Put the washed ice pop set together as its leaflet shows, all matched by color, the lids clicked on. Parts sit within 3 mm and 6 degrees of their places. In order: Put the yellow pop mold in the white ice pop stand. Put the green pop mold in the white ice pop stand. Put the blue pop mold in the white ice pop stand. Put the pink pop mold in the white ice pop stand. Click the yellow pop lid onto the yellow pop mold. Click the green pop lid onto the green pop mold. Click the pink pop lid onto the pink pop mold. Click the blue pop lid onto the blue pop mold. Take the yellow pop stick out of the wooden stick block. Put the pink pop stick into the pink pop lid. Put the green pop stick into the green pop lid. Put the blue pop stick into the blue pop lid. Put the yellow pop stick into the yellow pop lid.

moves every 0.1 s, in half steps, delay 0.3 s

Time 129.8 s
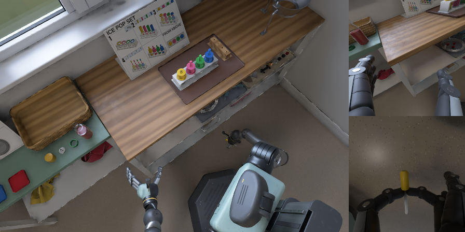C568 R586947375497600506552496585002t500487628i523582643m500506630r477582643e633836318 L449768291473545585595528516126t500576645i523426647m500426647r477426647e445764167

R500480500e499476504 L501478498e500478500
R500474500e497472503 L501474498e501474498
R500468500e499468502 L501468498e500470500
R500462500e499462502 L500462500e500462500
R500456500e500458500 L500456500e500458500
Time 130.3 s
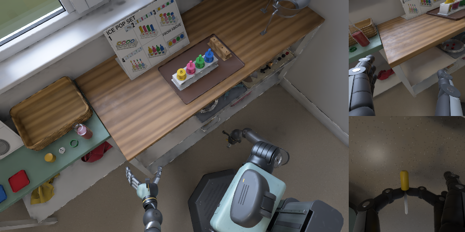C568 R586943375497600506552496585002t500487628i523582643m500506630r477582643e633831319 L449764291473545585595528516126t500576645i523426647m500426647r477426647e445760167

R500452500e501458498 L501450498e499456502
R500448500e504456498 L501446498e496454505
R501452498e501458498 L501450498e497456503
R500454500e500458500 L503456500e499458502
R500458500e500458500 L503458500e500458500
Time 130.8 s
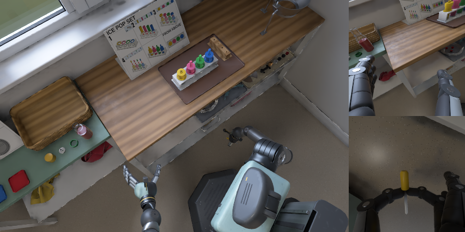C568 R586931375497600506552496585002t500487628i523582643m500506630r477582643e634820319 L449752291473545585595528516126t500576645i523426647m500426647r477426647e445749168

R500458500e499458502 L501458498e500458500
R501460498e500460500 L501458498e500460500
R500456500e500460500 L501456498e499460502
R500458500e500460500 L503458500e500460500
R500458500e500460500 L503458500e500460500
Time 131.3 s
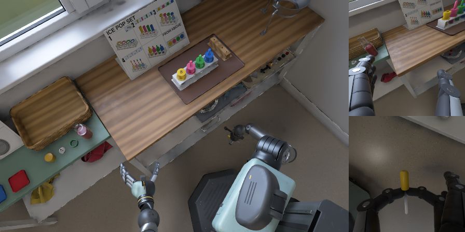C568 R586919375497600506552496585002t500487628i523582643m500506630r477582643e634809318 L449740291473545585595528516126t500576645i523426647m500426647r477426647e445737168

R500460500e500460500 L501460498e500460500
R501462498e499460502 L501460498e500462500
R501458498e500458500 L501456498e500458500
R500458500e500460500 L501458498e500460500
R500458500e500460500 L501458498e500460500
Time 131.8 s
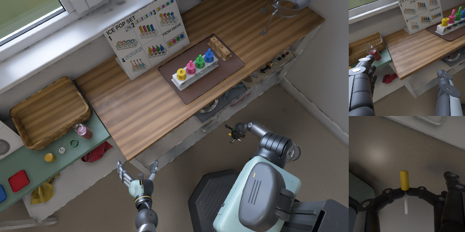C568 R586908375497600506552496585002t500487628i523582643m500506630r477582643e634797318 L449729291473545585595528516126t500576645i523426647m500426647r477426647e445726168

R500458500e499460502 L501460498e500460500
R500460500e499460502 L503460500e500462500
R500460500e497460500 L503458500e500460500
R501456498e500458500 L501456498e499458502
R501456498e500458500 L501456498e500458500
